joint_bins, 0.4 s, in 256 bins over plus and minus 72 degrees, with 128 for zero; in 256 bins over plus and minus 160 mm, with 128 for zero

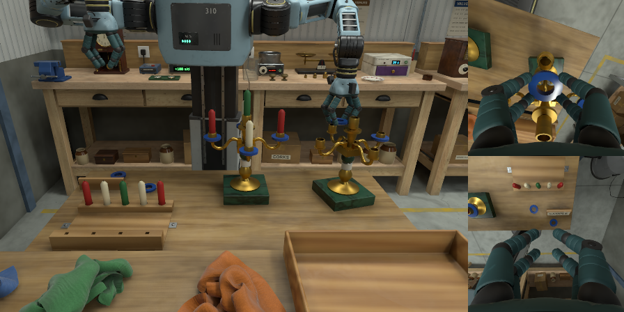R joints 94 70 -72 133 -73 105 -33, 332 -228 423, 0 0 -100, 15 -99 0, 19, tips 18 -18 131, 19 18 131, -19 18 131, -19 -17 131. L joints 73 135 -99 138 -97 65 118, 191 464 245, 4 0 -100, -42 91 -1, 37, tips 19 26 131, 19 -28 131, -19 -26 130, -19 24 131. Torso joints 811. Base. Camera 1239 269 574, -90 -13 -42, -14 99 1

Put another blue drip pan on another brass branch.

128 128 128 128 128 128 128 44 128 128 128 128 128 128 128 128 128 128 128 128 125 137 124 135 125 124 127 52 128 128 128 128 128 128 128 128 128 128 128 128 128 128 128 128
